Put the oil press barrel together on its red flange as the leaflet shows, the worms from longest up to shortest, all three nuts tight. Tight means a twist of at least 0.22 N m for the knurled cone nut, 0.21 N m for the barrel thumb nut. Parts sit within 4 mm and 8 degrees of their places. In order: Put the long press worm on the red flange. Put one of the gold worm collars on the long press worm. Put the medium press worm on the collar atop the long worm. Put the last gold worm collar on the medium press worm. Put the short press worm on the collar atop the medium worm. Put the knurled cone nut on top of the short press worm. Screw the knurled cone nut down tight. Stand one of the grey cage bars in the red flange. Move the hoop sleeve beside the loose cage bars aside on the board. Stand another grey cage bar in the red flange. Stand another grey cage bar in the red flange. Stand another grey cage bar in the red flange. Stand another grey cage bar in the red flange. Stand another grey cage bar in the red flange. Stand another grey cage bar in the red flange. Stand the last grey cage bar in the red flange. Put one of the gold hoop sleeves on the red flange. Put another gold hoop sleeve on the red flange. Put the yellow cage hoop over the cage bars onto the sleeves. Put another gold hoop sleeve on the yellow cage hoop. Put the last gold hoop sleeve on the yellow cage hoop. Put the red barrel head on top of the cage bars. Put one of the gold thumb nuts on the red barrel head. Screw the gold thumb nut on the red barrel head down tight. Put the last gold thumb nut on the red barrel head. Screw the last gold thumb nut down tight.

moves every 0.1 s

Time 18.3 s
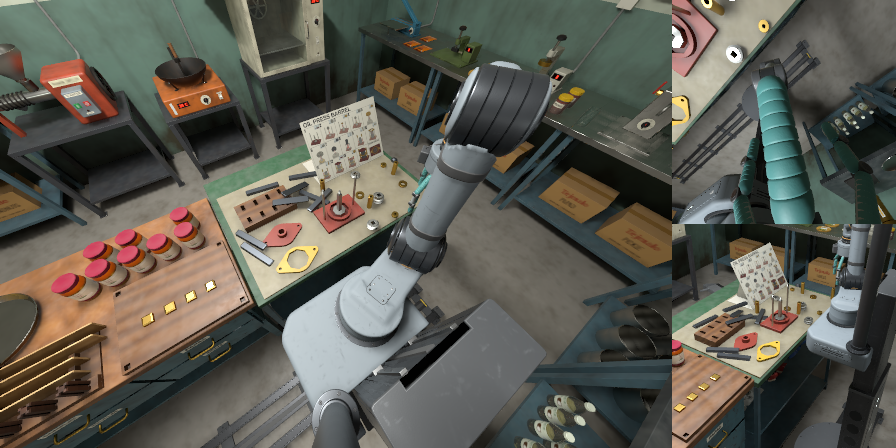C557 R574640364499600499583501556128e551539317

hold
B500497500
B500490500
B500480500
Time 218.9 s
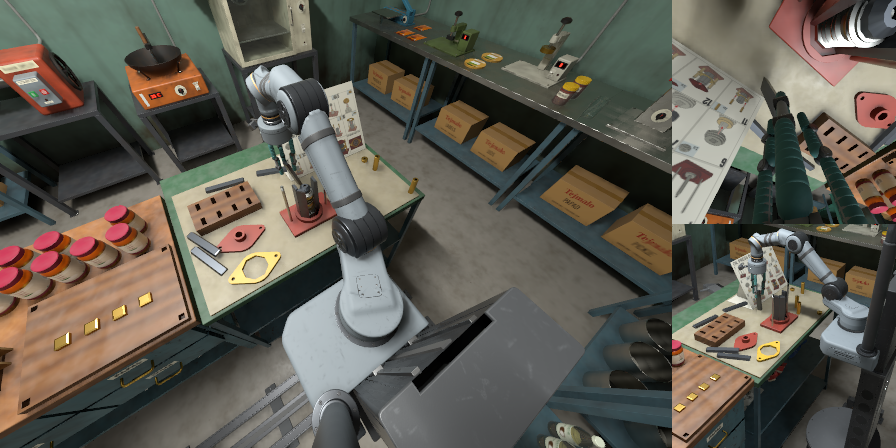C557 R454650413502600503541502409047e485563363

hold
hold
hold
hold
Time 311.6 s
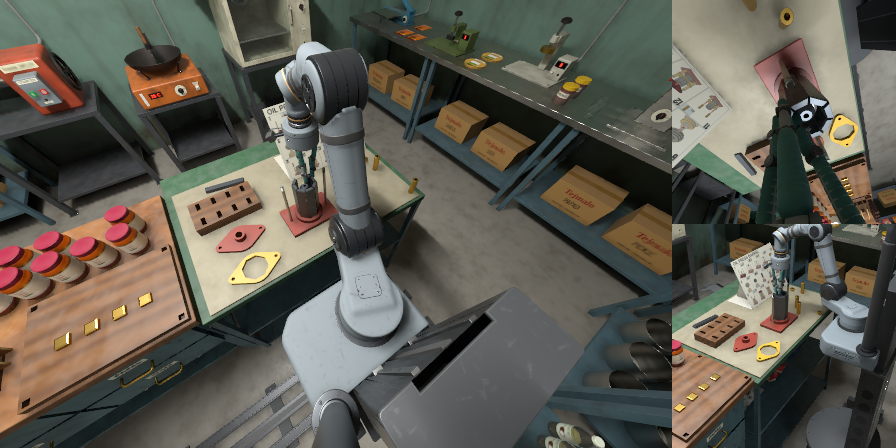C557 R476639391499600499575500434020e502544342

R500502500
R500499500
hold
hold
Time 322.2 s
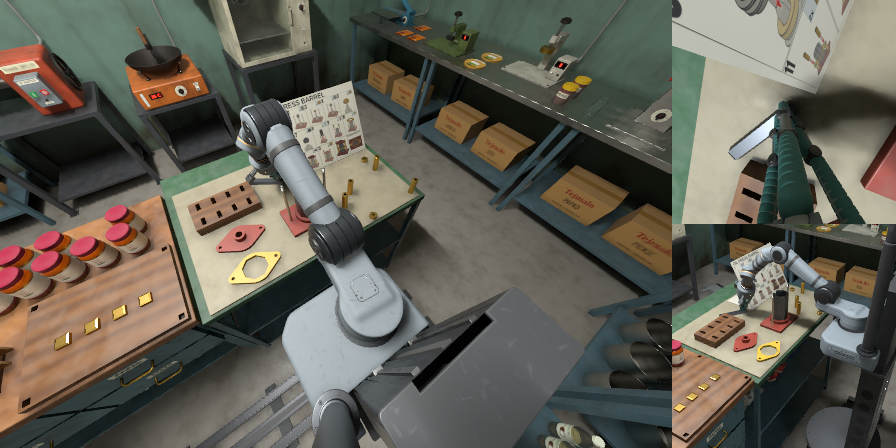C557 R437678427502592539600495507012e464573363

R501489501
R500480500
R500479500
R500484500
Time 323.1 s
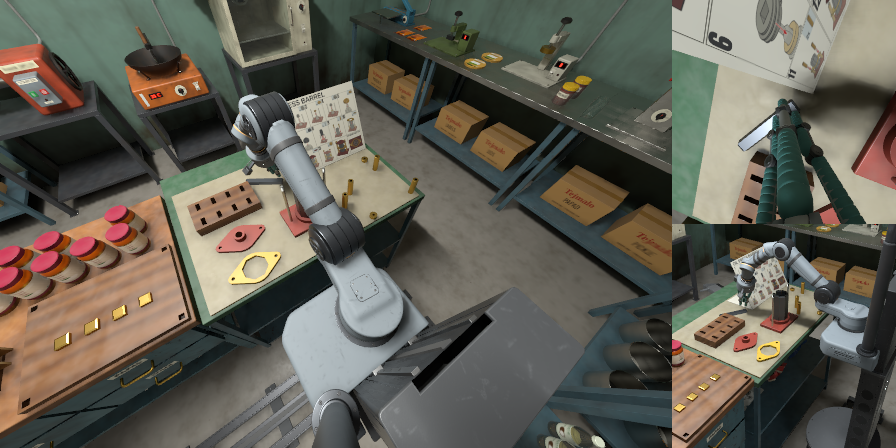C557 R437669427502592538600495507020e466568360

R499500499499507502503
R499499497497515504510
R498499496496524506500
R497499495495532508517
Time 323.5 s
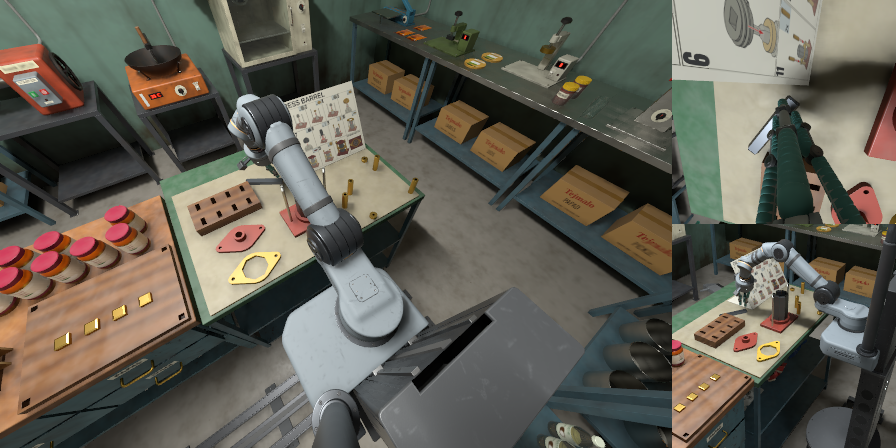C557 R437669426506594533598501479021e465570360

R497499495494537509500
R497499494493539510521
R498499495493539510500
R497499495493539510512
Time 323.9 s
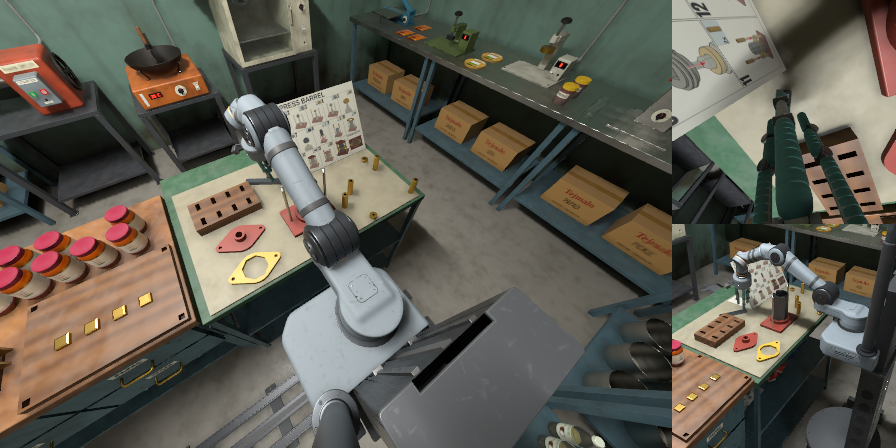C557 R436668424507598520574508433044e463576363

R497499495494539510500
R497500496494539510509
R497500496494537510500
R497500497495532508503
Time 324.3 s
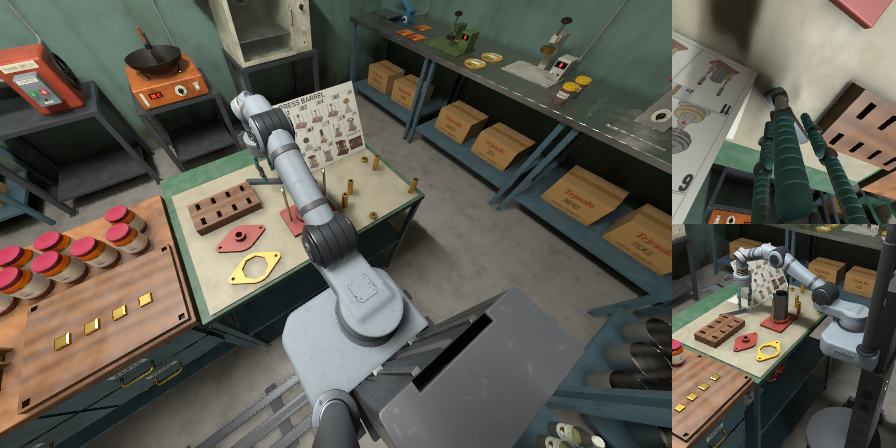C557 R434668421500600507517507402057e464580367

R497502495496520505500
R496505494498509503500
hold
R499501499
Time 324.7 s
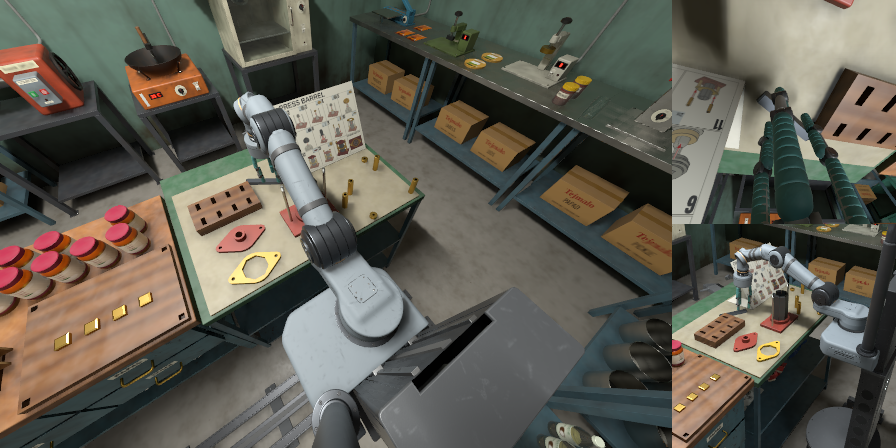C557 R433669420497600504503504400057e465581368

hold
R500500500500500500500
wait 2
R496506504
R492511508
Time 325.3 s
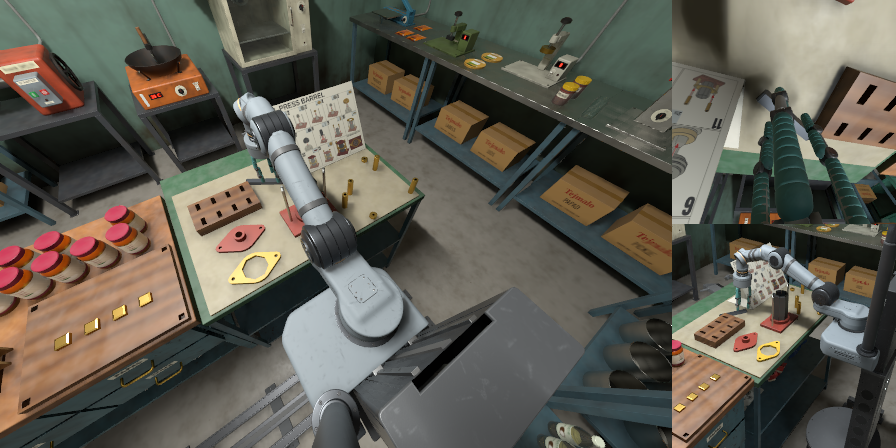C557 R432670420497600504503504400057e464582368

R491515509
R493515509501499500500
R495514506
R496512504
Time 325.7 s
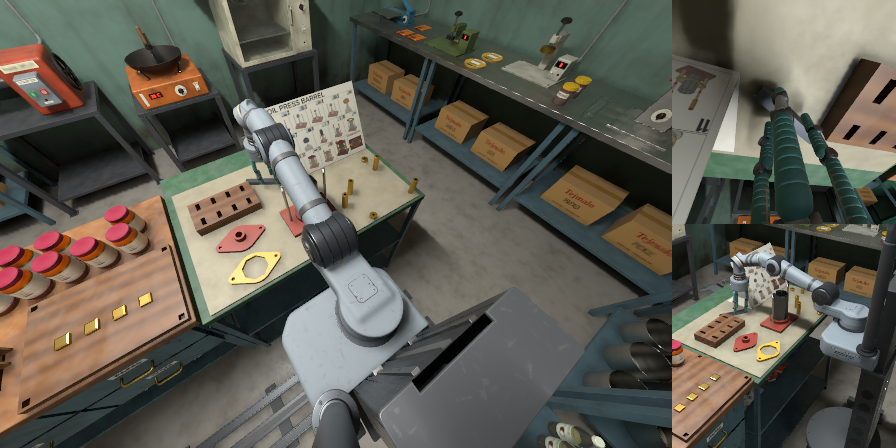C557 R429676423497600504504505400057e462592371

R498511503
R499510502
R500506501
hold
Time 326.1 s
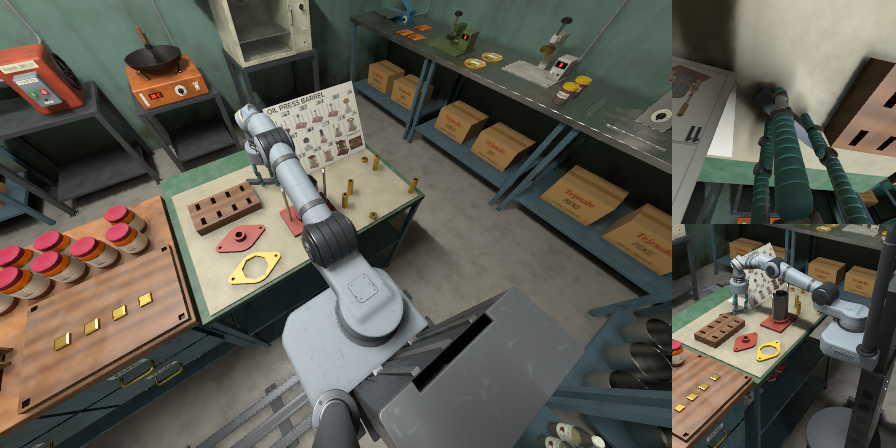C557 R429680424497600505504505400057e461595371

hold
R500500500500500500483
hold
hold
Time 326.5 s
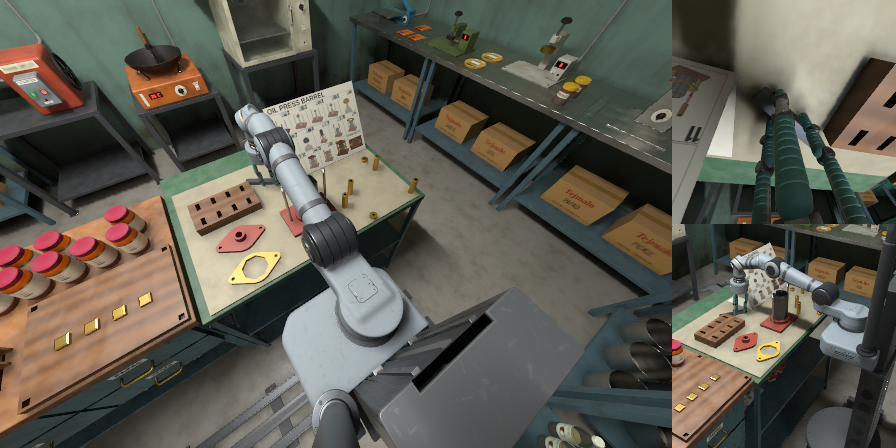C557 R429680424497600505504505400050e461595371

hold
hold
hold
hold
hold
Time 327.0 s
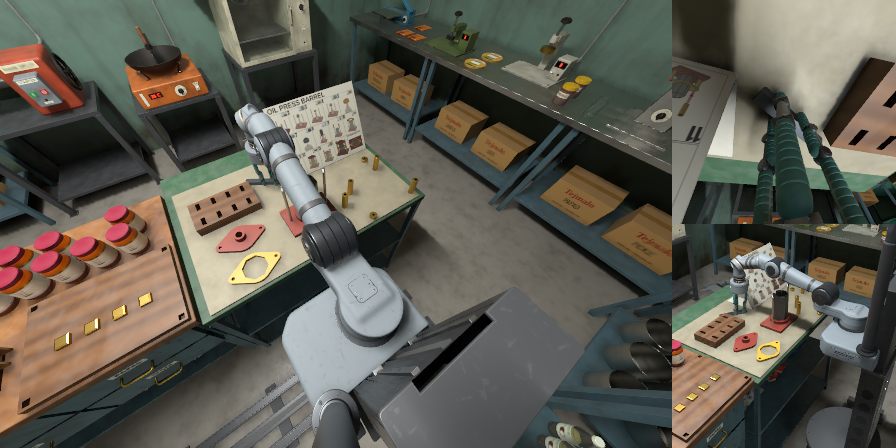C557 R429680424497600505504505400042e461595371

R504501495498505499500
R509501489496512498500
R515502482496518499500
R520502477497521499500
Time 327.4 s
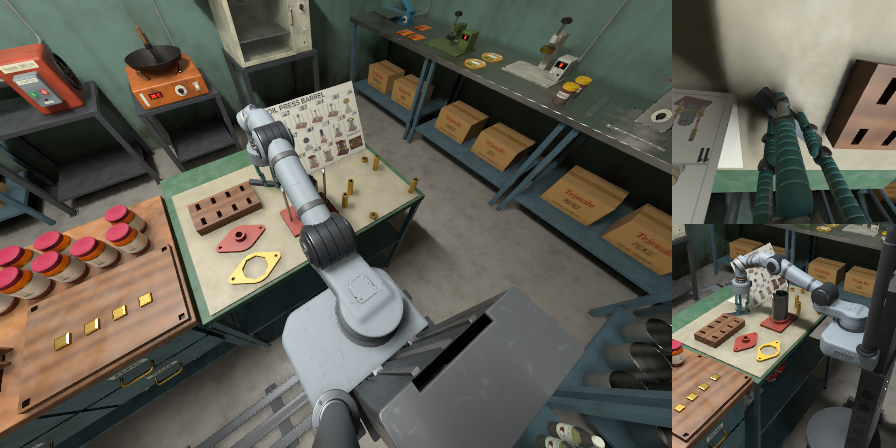C557 R433680419499600502485501401041e462590370

R526502475498510499500
R529502477498496499500
R532502479499489499500
R532503480499486499500
